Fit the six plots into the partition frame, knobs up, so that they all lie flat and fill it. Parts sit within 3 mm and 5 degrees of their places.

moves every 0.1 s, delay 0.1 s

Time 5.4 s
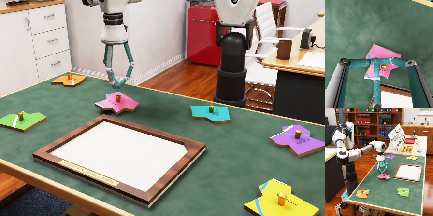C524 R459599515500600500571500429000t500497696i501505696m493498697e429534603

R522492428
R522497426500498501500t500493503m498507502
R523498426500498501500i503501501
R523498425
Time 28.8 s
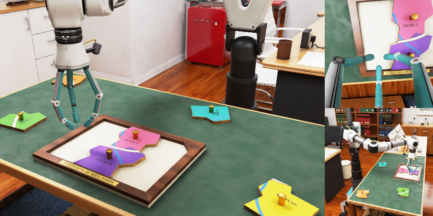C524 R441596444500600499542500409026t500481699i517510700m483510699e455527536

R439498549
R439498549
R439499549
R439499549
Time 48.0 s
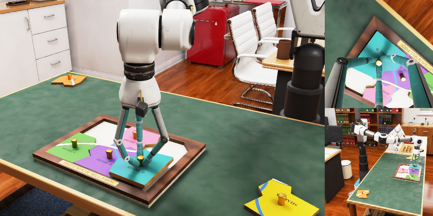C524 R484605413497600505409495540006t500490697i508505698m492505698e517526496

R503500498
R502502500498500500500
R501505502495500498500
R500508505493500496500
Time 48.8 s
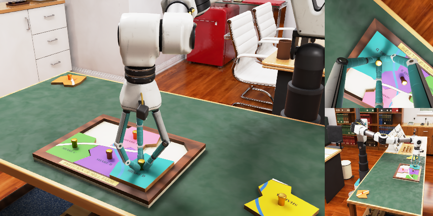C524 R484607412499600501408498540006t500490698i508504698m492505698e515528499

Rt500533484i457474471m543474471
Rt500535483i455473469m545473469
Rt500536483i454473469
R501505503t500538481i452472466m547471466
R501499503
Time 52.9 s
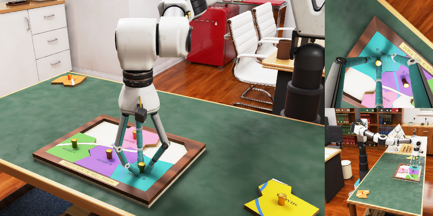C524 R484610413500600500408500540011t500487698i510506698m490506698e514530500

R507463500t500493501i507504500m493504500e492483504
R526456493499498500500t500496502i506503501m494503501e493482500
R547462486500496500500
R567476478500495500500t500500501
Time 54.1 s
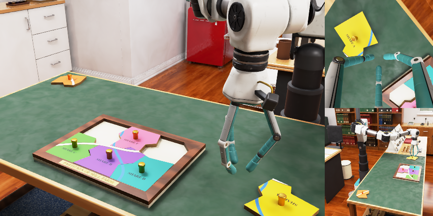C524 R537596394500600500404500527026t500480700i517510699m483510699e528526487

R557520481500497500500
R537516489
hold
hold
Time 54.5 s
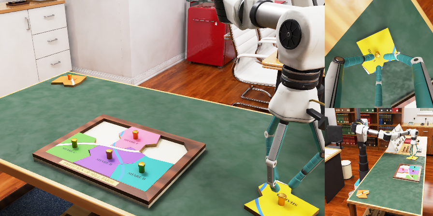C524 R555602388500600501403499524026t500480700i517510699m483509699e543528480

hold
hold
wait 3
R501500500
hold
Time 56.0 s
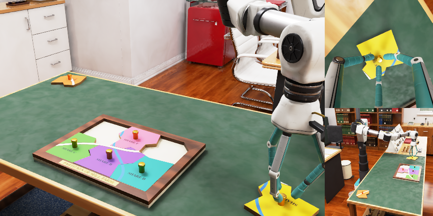C524 R556608388500600500403500524026t500480700i517510699m483509699e546530479

R501508501
hold
hold
hold
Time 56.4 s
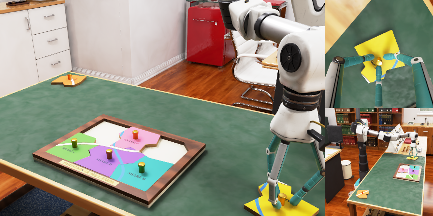C524 R555611387500600500403500524026t500480700i517510699m483509699e547532479

hold
R501499501t500505500i496498501m504498501
R501500501i492496501m508496501
Rt500505500i496498500m504498500
Rt500501500
Rt500511496i486492494m513492494
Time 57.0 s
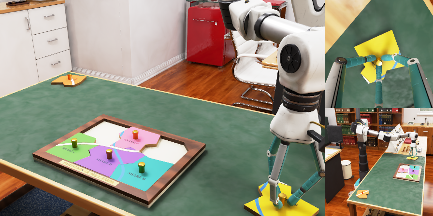C524 R555611387500600500403500524014t500485700i512507700m489507700e547532479

R501496502500499500500t500524490i470483485m530483485
R500480503500498500500t500536482i456475472m544475472
R496463505500495500500t500538480i452473468m548473468e483484504
R484454514499483500500t500536482e464482511
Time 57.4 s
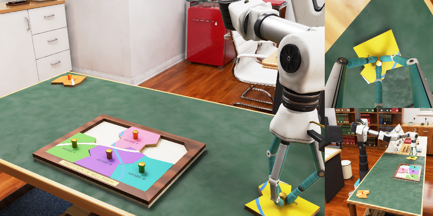C524 R555610388500600500403500523006t500491697i508505698m491505698e546532480

R470458525500470500500t500536482i452472467m550471466e452483520
R459471533500459500500i451472466m550471465e446490527
R454484536501452500500e449494531
R453493537501449500500e453498533
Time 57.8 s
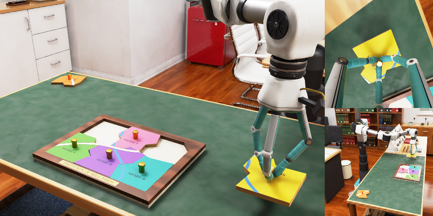C524 R548597393500600499400500497005t500492696i508505698m491505698e532527485

R453497537501448500500e456497534
R453498538501448500500
R453498538501447500500
R453498538501447500500
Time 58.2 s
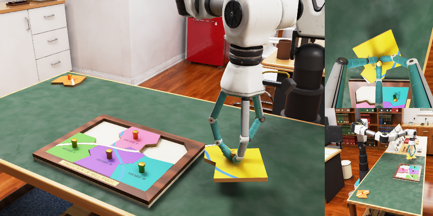C524 R532596405500600499417499444005t500492696i508505698m491505698e517526496

R453498537501447500500
R453499537500447500500e469493537
R453499537500447500500
R453498537500448500500
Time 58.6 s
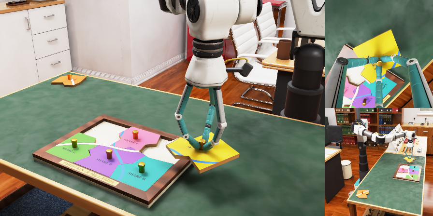C524 R516596417500600500462500407005t500492696i508505698m491505698e505525509

R453498538501448500500
R453498537501448500500
R453498537501447500500t500535483i450473466m551471465
R453498537500447500500e482492535
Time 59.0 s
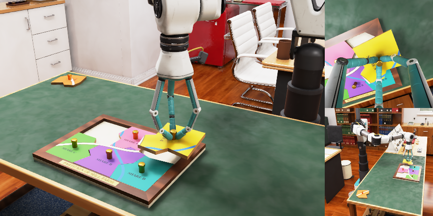C524 R501596428500600500519500402005t500492696i508505698m491505698e497523521

R452498537500447500500e484493535
R452498537500447501500e485491534
R453498538500447501500
R453498537500447501500
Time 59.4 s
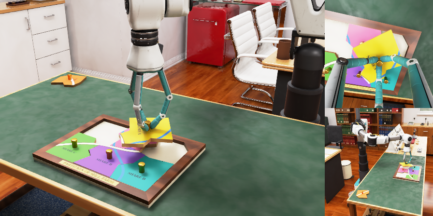C524 R485596440501600500570499428005t500492696i508505698m491505698e491520532

R453498537500447500500
R450502539500449500500
R450508539500454501500
R459519533500467501500
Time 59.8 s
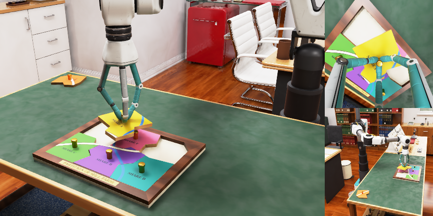C524 R469596452501600500598499478005t500492696i508505698m491505698e487519542

R472526523500480501500
R486523513e500506504
R494513506t500534484i450474465m551471464
hold
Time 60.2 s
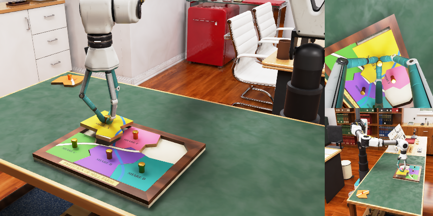C524 R458604460500600500600500508005t500492696i508505698m491505698e487521548

hold
hold
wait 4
Rm552472463
hold
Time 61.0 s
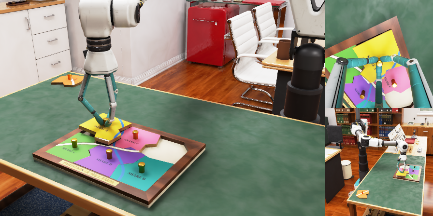C524 R457605461500600500600500508005t500492696i508505698m491505698e486520548

hold
R500497502497501496500
R499498503494501492500
R498500505493501491500
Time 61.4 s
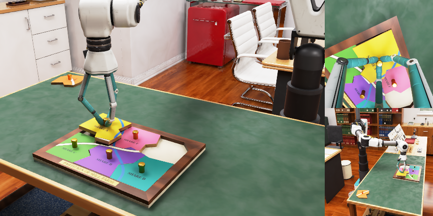C524 R457605460501600499600499508005t500492696i508505698m491506698e486520548

R498502504494501492500
R499502504
R500501504
R502503503501500501500t500533485i449474465
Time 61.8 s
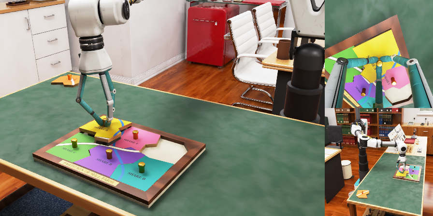C524 R457606461510599493599491507005t500492696i508505698m491506698e486521551

R503505501504500505500
R504507499506500508500
R504507498507500509500
R504505498505500507500
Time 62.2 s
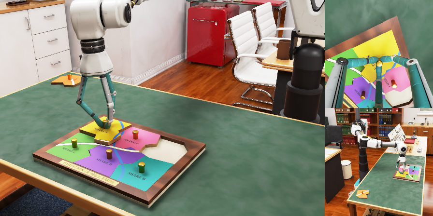C524 R457608462506600496600494507005t500492697i507505698m491505698e486522550

hold
R502500500
R501499501500500501500
Rt499533485i450475466m551473465
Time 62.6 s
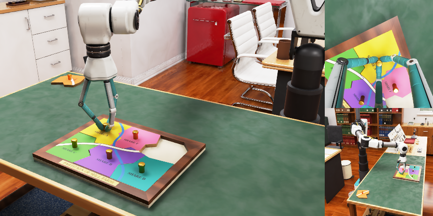C524 R457609461501600500600499507006t500492697i507505698m491505698e487522548

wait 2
Rt499532486i451476467m550474466
R502499500t500516494i473487487m528486486
Rt500500499i500500501m500500501
R502500500t500499500i501500500m499500500
Rt500499500i501501500m499501500
Rt500499500i501501499m499501499
Rt500498500m499501500
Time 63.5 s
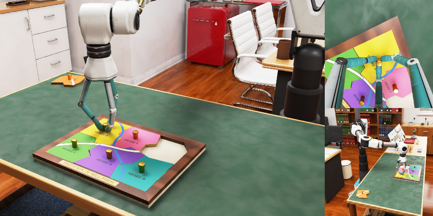C524 R457610461500600500600500507011t500489697i510506699m489506699e487522548

R501490501t500494500i506503500m495503500
R501473502t500493501i507504501m494503501
R496460512500502500500t500495502i505503501
R488458530500505500500i502501501
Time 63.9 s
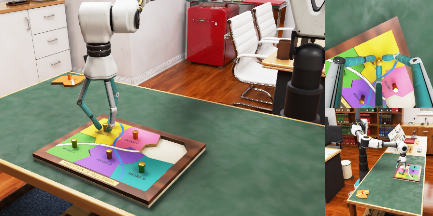C524 R457607462500600500600500507022t500483698i515509698m484509699e487522549

R479468549500508500500t500499501m500500501e493483541
R472480563500511500500
R469490570500513500500
R468496573500514500500
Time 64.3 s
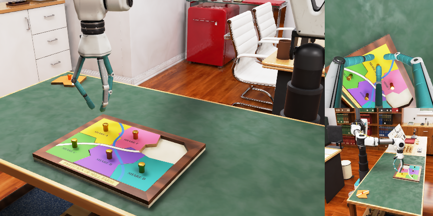C524 R451597474500600499600500500026t500481700i517510699m483510700e484516560

R468498574500514500500
R467498574500514500500
R467498574501514500500
R467498574501514500500
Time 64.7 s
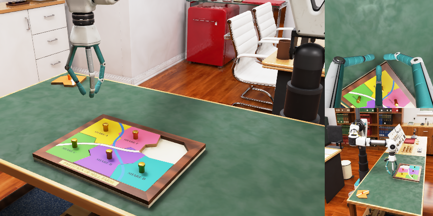C524 R440596497500600499599500484026t500481700i517510699m483510700e485514578

R467498574501514500500
R467498574500514500500
R468498574500514500500
R467498574500514500500
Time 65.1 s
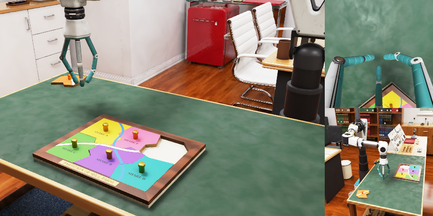C524 R428596520500600500595500469026t500481700i517510699m483510700e487511592

R467498574500514500500
R467498574500514500500
R467500573500514500500
R468505573500514500500
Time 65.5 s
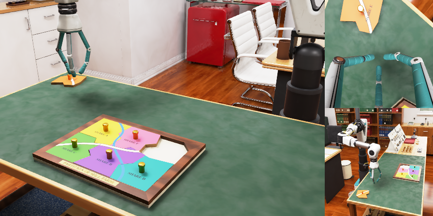C524 R417596544501600499589499455026t500481700i517510699m483510700e490509601

R471511567501512501500
R476517557501509501500
R484517541
R492511523
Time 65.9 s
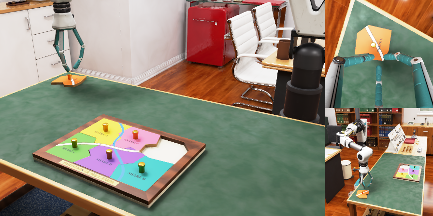C524 R407599565501600499582499443026t500481700i517510699m483510700e491509603

hold
hold
R502498501
hold
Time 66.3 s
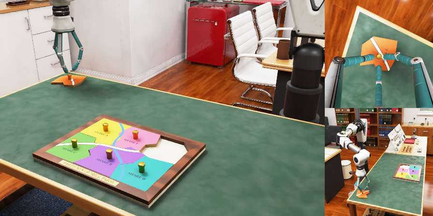C524 R404603571500600500581500441026t500481700i517510699m483510700e491510602

hold
R502507501
R503516501
R503522501
R503521500
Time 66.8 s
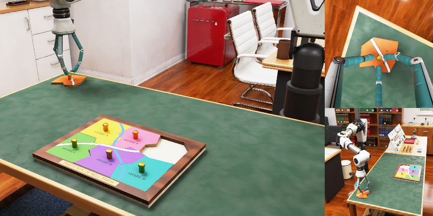C524 R404606572500600500581500441026t500481700i517510699m483510700e491510602

R502514500
hold
hold
hold
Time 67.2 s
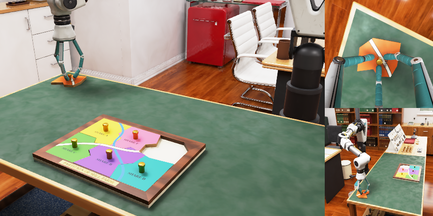C524 R404611571500600500581500441026t500481700i517510699m483510700e490512600

hold
R503499500t500503500i498499500m503498500
R504500500t500505500i496497500m505497500
Rt500505500m505497500
Rt500505500i496497500m505497500
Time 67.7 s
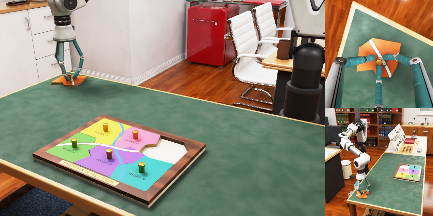C524 R405611571500600500581500441018t500485700i514508699m487507700e490512600

Rt500504500i496498500
R503495500t500506498i493496498m508496497
R504480499500501500500t500516493i480489491m521488490
R506463495500502500500t500524489i470483484m531482483
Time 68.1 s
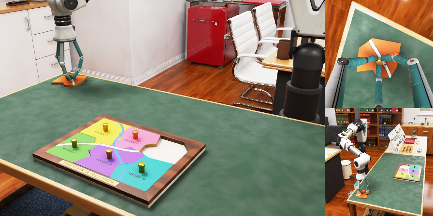C524 R405611571500600500581500441009t500489699i510506699m491505699e490512601

R516454480500507500500t500520491i474484486m526484486
R528457462500512500500t500520492i472483485m528483485
R539469446500519500500t500523490i468481482m532481482
R545482437500524500500t500525489i465479480m535479480
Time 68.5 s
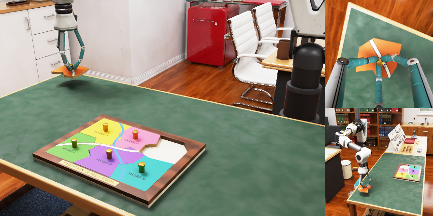C524 R410599564500600500576500435007t500491698i509506698m492505699e492508605

R549492433500527500500
R550497431499529500500m535480480
R550498430499529500500i466479480
R550498430499530499500
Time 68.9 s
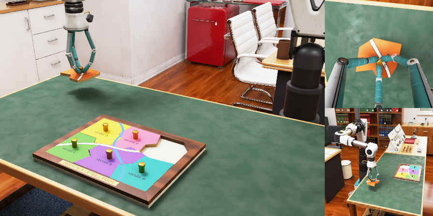C524 R424596543499600500554501416006t500491698i509506698m492505699e492507606

R550498431500530499500e489507475
R550498430500530499500e489506471
R550497430500529500500
R550497430499529500500
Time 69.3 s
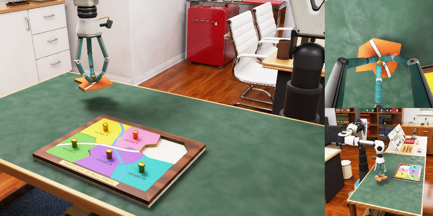C524 R440596521500600500524500403006t500491698i509506698m492505698e490509599

R550498431499529499500
R549498431499530499500
R549498430499530499500
R550498430500530500500
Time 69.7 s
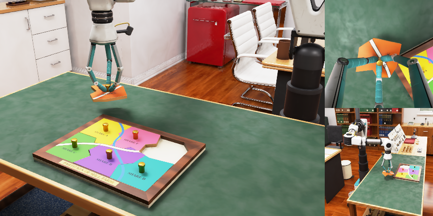C524 R455596498500600500492500400006t500491698i509506698m492505698e486512587

R550498430500529500500
R550498431500529500500e498511442
R550498431499529500500e501510440
R550498430499530500500e504508437
